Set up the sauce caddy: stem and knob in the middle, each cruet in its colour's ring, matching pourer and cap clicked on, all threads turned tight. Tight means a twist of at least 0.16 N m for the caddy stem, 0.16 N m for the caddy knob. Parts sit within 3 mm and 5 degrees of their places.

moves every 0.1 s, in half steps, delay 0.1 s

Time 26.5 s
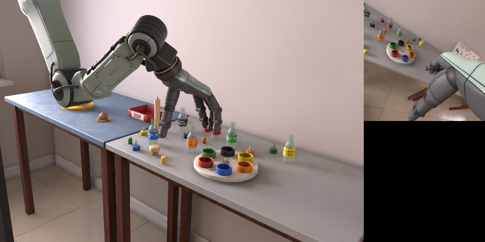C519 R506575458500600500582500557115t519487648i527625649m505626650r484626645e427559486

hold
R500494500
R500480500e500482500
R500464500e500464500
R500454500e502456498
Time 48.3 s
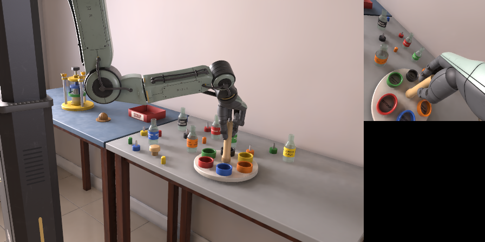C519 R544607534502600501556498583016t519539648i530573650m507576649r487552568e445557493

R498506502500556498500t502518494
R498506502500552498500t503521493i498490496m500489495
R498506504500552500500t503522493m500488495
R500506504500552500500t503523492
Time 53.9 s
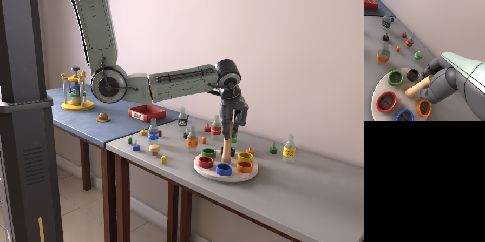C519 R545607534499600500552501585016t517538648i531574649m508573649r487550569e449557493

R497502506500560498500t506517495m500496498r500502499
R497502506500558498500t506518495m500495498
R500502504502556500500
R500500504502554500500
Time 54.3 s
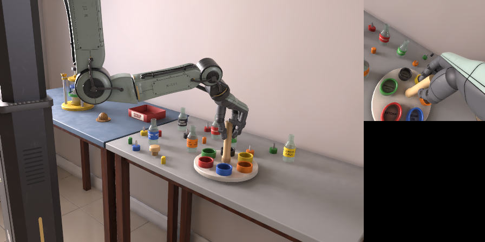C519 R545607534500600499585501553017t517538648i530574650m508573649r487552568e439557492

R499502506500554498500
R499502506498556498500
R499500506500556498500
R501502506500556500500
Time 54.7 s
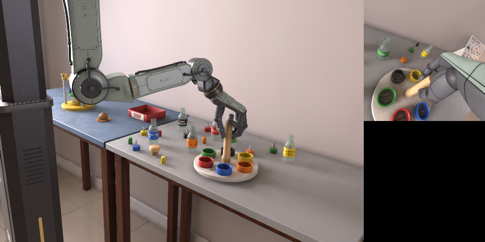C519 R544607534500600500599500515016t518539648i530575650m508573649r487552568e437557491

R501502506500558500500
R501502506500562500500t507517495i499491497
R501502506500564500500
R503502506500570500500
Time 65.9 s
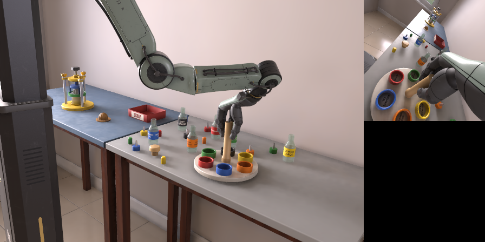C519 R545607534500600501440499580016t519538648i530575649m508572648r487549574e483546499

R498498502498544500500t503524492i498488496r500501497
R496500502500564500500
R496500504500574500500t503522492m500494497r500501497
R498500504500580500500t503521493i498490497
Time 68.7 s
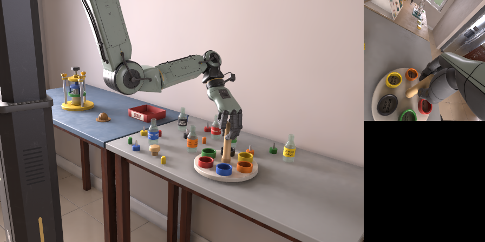C519 R545607535500600500539500408017t518538648i530575650m508574648r486551568e459554508

R504498502500470502500t500499500
R500496502500440500500t500499500i500501500m500499500
R498498500500426498500t500498500i500502500m500500499
R498498500500422498500t500495500i500504500m500502499
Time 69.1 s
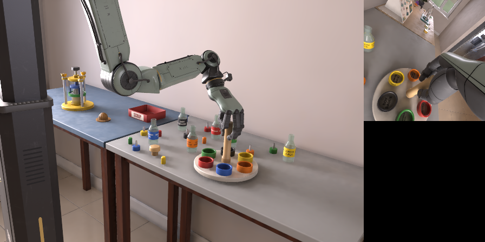C519 R545607535499600500560500420021t518536648i531576650m508577649r486551568e457554506

R500500500502424498500t500496500m500503499
R500500500502428498500t500498500
R498500500500434498500t500499500r500499502
R498500498500438498500t501499500i500501500m500501501r500498506
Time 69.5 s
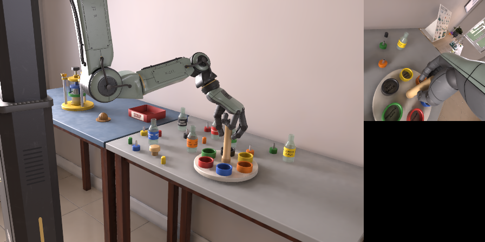C519 R545607535499600500594500466028t518532648i531580650m508580648r486551568e444557496

R498500498502442500500r500499506
R500500498502446500500t502499500i500501500m501501501r500499507
R500500498502446498500r500499506
R500502498500446498500t501499501m500501501
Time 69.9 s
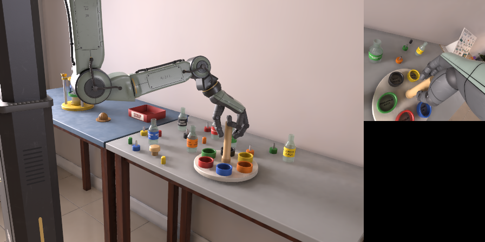C519 R545607535500600500600500510031t519531648i531581650m508581649r487549576e438557492

R500502498500448500500r500499503
R500500500502448500500r500500501
R500500500502446500500
R500500498500446500500
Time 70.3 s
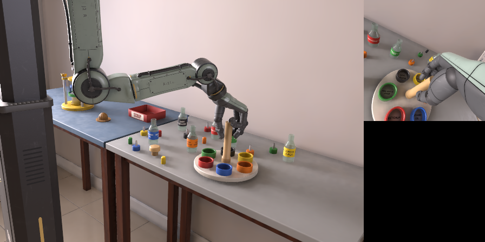C519 R545607535500600500587500549032t519530649i531581650m508582650r487548579e438557492

R500500498500444500500
R500500498500440500500
R500500498500438502500
R502500500500430502500
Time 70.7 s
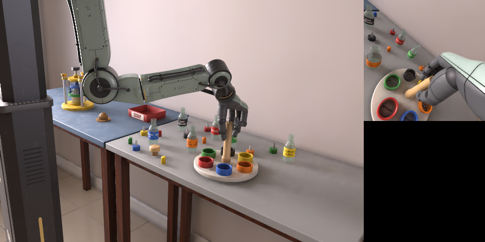C519 R545607534500600500558499582032t519530649i531581650m508582650r487548579e445557493

R502500500500424500500t500503500m500498500
R502500498500422500500t500506500i500496500m500495500
R500500498498420502500t500506500m500495500
R500500500498420502500t500502500i500496500m500495500
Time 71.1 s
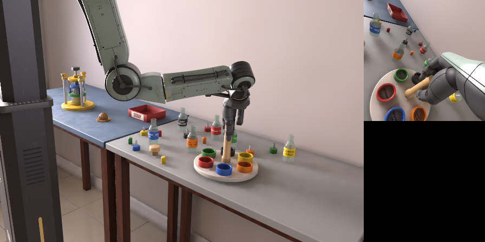C519 R545607534501600501503499600026t520534649i531579650m508578650r487548579e461555494

R502500500498422502500t500500499i500496500m500496500
R502500502498428502500i500496500
R500500502498442502500t500509498i500498500m500498499
R498500500500486502500t501519495i499494498m500494497r500500497
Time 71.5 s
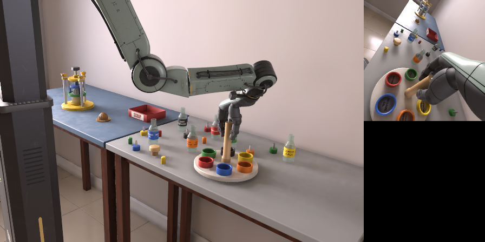C519 R545607534501600500449500586021t520534648i531575650m508574650r487548579e479549497

R498500500500534502500t502528491i498489496m500490495
R496500500498564502500t503527491i498488496m500490496r500500496
R496502502498576500500i498487496r500500497
R496502504500580500500t504524492i498488496r500500497
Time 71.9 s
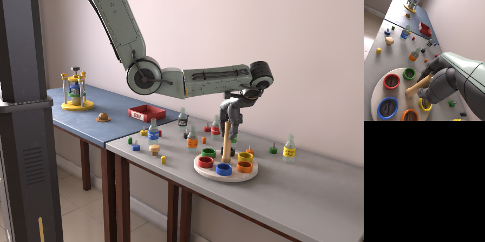C519 R546607534500600500474500597016t518539648i531575650m508572649r487549575e475550496

R496502504500582500500t504522493i498489497m499492497r500500497
R496502504500580500500t505521494i498491497m499493497r500501497
R495502506500580500500t504519494i498492497m500494497r500501497
R495502506500576498500t504517495i499493497m500495498r500501497
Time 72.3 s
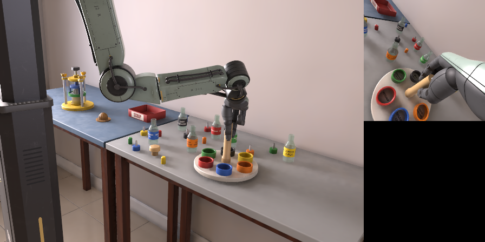C519 R545607534499600500534501594016t518538648i530575650m507571649r487549572e457555494

R495502506500568498500t505516496i499494498m500496499r500501497
R497502506500562500500m500496498
R497502508500560500500t505518495i499493498m500495498r500501498
R497502508500558498500r500501499
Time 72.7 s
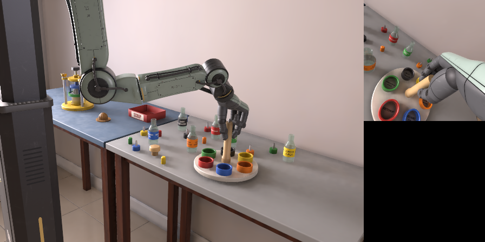C519 R545607534499600499576501565017t518537649i530575649m508572649r487550568e443557493

R497502508502556498500
R499502508502554498500t506517495
R499502508500554498500
R499502508500554498500
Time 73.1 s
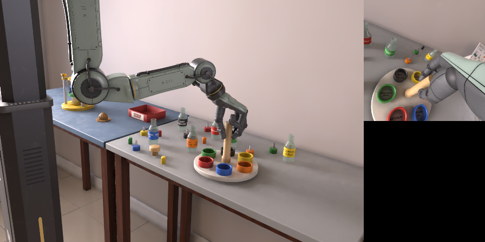C519 R545607534499600500596501529016t517538648i531575649m508572649r487551567e437557492

R499502508500556500500
R501502508500556500500t507517495
R501502508500558500500
R501502508500562498500
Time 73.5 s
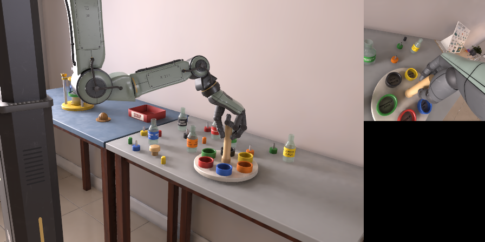C519 R544607534499600500599501487016t518538648i531575649m508572649r487551567e438557492

R503502508500564498500t507518495i498492498
R503502508500570500500m500493497
R505502509500576500500i499491497
R507502509500578500500
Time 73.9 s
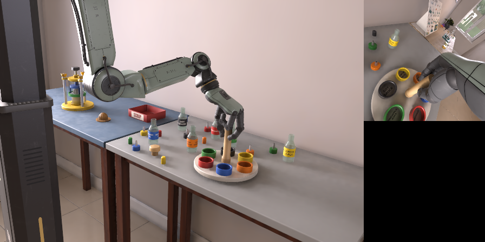C519 R544607534500600500580500440016t519539648i530576650m508572649r487551567e446557498

R507502507500578500500t505513496i499493498m500495498
R507502507500570500500t502504499i499498500m500498500
R507502507498560500500t500499500i499501500m500501500
R506502505498536500500
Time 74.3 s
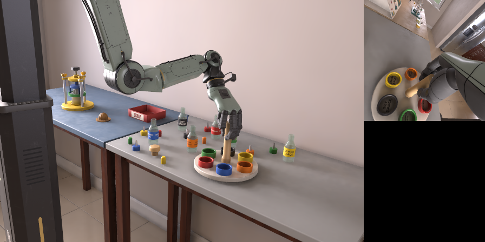C519 R544607535500600500537500407018t519538648i531576650m508573649r487551567e459554508

R504500502500512500500t500499500i500501500m500500499
Ri500501500m500499499
R502498502t500497500i500504500m500501499
Rt501494500i500506500m500505500r500499503
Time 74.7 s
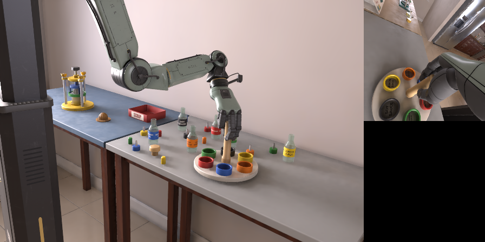C519 R545608535499600500527500404021t519536648i530577650m508576649r487551567e464552511

Ri500504500m500506500r500498507
Ri500501500m501506501r500497508
R500500500500490500500m501502500r500498507
R498498500500468500500r500500505
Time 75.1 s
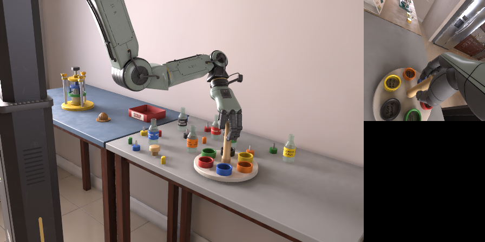C519 R545607535500600500528500404033t519531648i530582650m508583650r487548575e464552512

R498498500500446500500m500499500
R498498498500430498500r500500502
R498500498500424498500
R498500498500424498500
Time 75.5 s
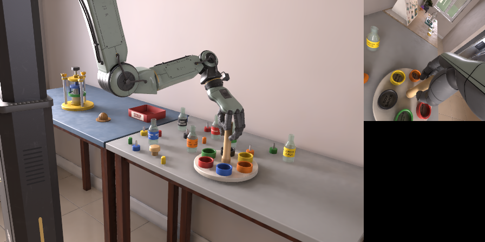C519 R545607535499600500566500425032t519531648i530582650m508582649r487548579e455555505

R498500500502426498500
R498500498502430500500
R500500498500434498500
R500500498500440498500
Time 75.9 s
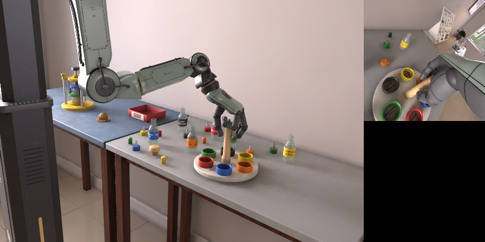C519 R545607535499600500596501472032t519531648i530582650m508582649r487548579e443557495

R500500500502444498500
R500500500502446500500
R500500498502446500500
R500500498500446500500
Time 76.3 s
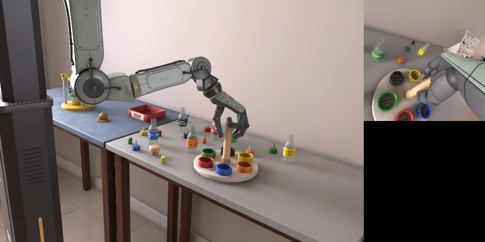C519 R545607535499600500599501515032t519531648i530582650m508582649r487548579e438557492

R500500498500448498500
R500500498502448500500
R500500498500446500500
R500500498500446500500
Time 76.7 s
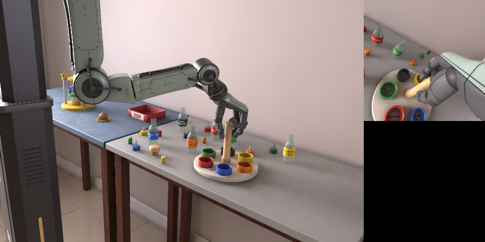C519 R545607535500600500585500553032t519531648i530582650m508582649r487548579e438557492

R502500500500442500500
R500502500500438500500
R500500498500434502500
R502500498500428502500
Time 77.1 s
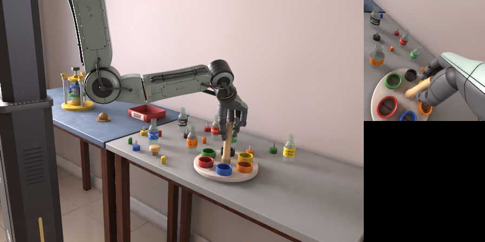C519 R545607535500600500552500585032t519531648i530582650m508582649r487548579e447557493

R502500498500424502500t500502500i501498500m500498500
R502500498500422502500t500504500i501496500m500496500
R502500500500420502500i500496500m500496500
R502500500500420502500t500504500i500496500m500496500
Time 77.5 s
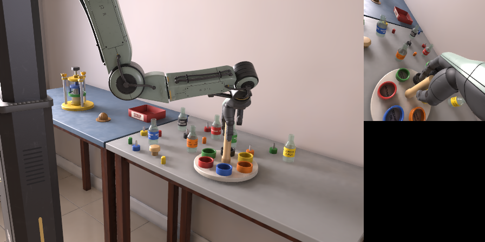C519 R545607534500600500496500600027t520533648i531579650m508579650r487548579e463554495

R500500500498424502500t500500501i500496500m500496500
R500500500498432500500t500499500i500498500m500499500
R500500500498462502500t500506498i499498499m500499499r500500499
R500498502500512502500t501519495i499492498m499493497r500500497
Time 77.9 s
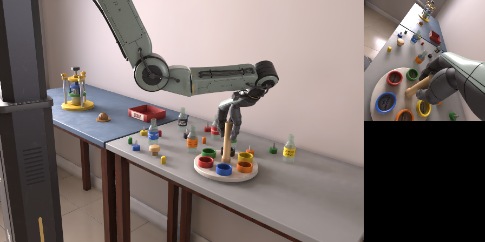C519 R545607534501600501446500584023t520534649i531576650m508576649r487548579e480548498

R498500500500552500500t502524493i498488497m499489496r500500496
R496500500500572500500t502519494i499490497m499493497
R496500502500578500500t504521493i498489496m500494498r500500497
R496500504500580500500t505523492i498488496m500493497r500500497
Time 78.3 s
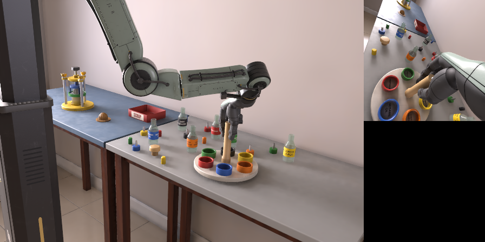C519 R545607534500600500482500598016t518538648i531574650m507571648r487548575e473551496

R496500504500580500500t506524492r500500497
R496500504500580500500r500501497
R495500506500578500500t506523492r500501497
R495500506500572498500
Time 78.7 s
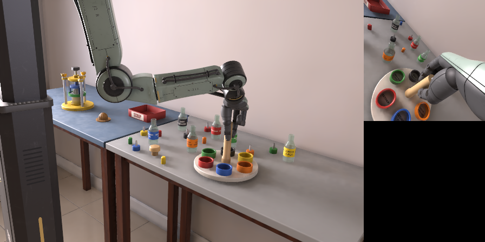C519 R545607534499600500541500591016t517538648i531574649m508571648r487549571e455556494

R495500506500566498500t507521493i498490497m500494498r500501497
R497500508500560500500
R497500508500556500500t507520494i498491497m500495498r500501498
R497500508500556498500t507520494r500502499
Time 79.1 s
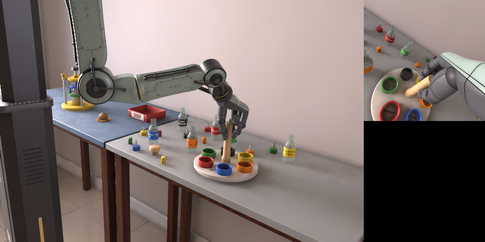C519 R545607534499600500579501561016t517537648i531574649m508571648r487550568e442557493

R497500508500556498500t507519494
R497500508500554500500t508519494
R499500508500554500500
R499500508500554500500
